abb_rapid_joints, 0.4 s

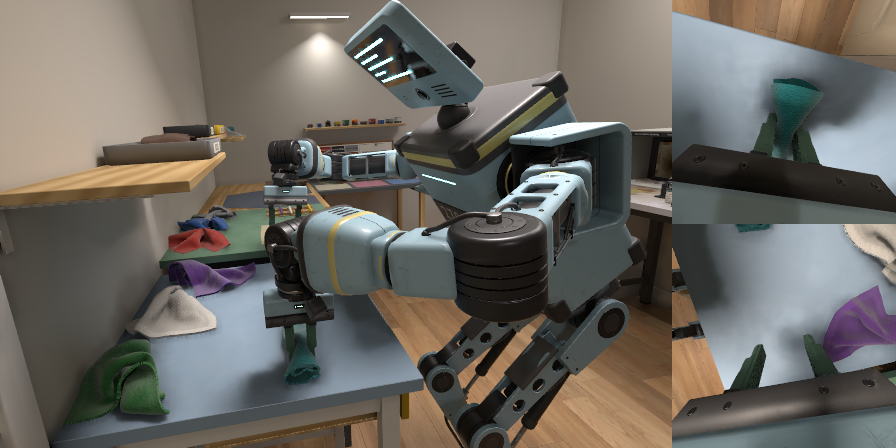R joints 113 45 -69 108 -91 92 -30, 522 -180 889, 9 22 -97, 100 0 9, 54. L joints 115 45 -89 101 85 -84 -34, 531 219 778, 1 -5 -100, 100 0 1, 22. Torso joints 310. Base. Camera 570 818 1162, -18 -95 -25, -98 19 -5
T_ROB_R: MoveAbsJ [113.4,45.4,-68.8,107.6,-90.8,91.7,-29.6], vmax, fine, tool0;
T_ROB_R: g_MoveTo 53.8;
T_ROB_L: MoveAbsJ [115.2,45.1,-88.9,101.0,84.7,-83.9,-34.3], vmax, fine, tool0;
T_ROB_L: g_MoveTo 21.7;
Set_torso [309.9];
Set_base [0.0,0.0,0.0];

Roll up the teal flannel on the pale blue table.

T_ROB_L: g_MoveTo 36.7;
Set_base [0.0,0.1,0.0];
